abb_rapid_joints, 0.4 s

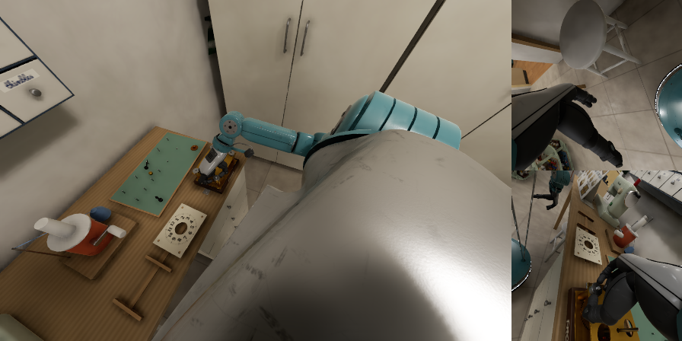R joints 13 41 -13 108 69 -75 -48, 403 -243 827, 0 1 -100, 36 93 1, 14, tips 17 27 106, 18 68 107, 6 43 74. L joints -17 37 -34 102 7 -83 80, 103 306 611, -63 -10 -77, -52 -68 51, 96, tips 15 12 123, 21 -106 124, 4 -106 125. Torso joints 319. Base. Camera 103 -59 1362, 31 -46 -83, -83 -56 0
T_ROB_R: MoveAbsJ [12.8,40.8,-13.2,107.9,69.3,-75.2,-47.8], vmax, fine, tool0;
T_ROB_R: g_MoveTo 14.0;
T_ROB_R: Set_thumb [17.1,26.6,105.9];
T_ROB_R: Set_index [17.5,67.9,107.4];
T_ROB_R: Set_middle [6.3,43.4,74.0];
T_ROB_L: MoveAbsJ [-17.0,36.6,-34.4,101.6,7.2,-83.1,80.2], vmax, fine, tool0;
T_ROB_L: g_MoveTo 96.0;
T_ROB_L: Set_thumb [15.2,11.9,123.1];
T_ROB_L: Set_index [21.2,-105.6,124.2];
T_ROB_L: Set_middle [4.1,-106.2,125.3];
Set_torso [319.1];
Set_base [0.0,0.0,0.0];

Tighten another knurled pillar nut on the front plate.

T_ROB_R: MoveAbsJ [13.0,41.0,-13.1,108.4,69.4,-75.6,-47.3], vmax, fine, tool0;
T_ROB_R: g_MoveTo 7.6;
T_ROB_R: Set_thumb [17.1,30.7,105.9];
T_ROB_R: Set_index [18.6,61.0,106.7];
T_ROB_R: Set_middle [6.3,43.5,73.7];
Set_base [0.1,0.0,0.0];
